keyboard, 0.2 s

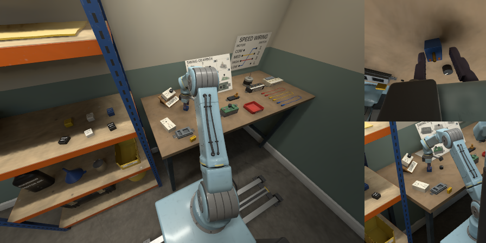R 22 557 699, -1 100 -1, 41 1 91, 44. Camera 595, 0 71 70, 100 0 0

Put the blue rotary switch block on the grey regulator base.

> f7 x26
